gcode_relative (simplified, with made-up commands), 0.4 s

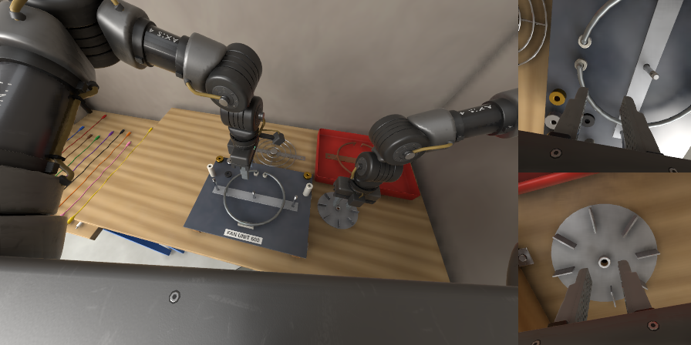R 381 -263 46, 0 0 -100, -18 -98 0, 32. L 434 55 148, 0 0 -100, -98 19 0, 38. Base. Head 3 55. Camera 122 4 582, 57 3 -82, 5 -100 0

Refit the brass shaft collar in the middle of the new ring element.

T1 G91 G1 X0.0 Y0.0 Z0.0 A0.0 B0.0 C0.0 S31.2
T2 G91 G1 X57.8 Y23.2 Z-15.5 A0.0 B0.0 C0.4 S37.8
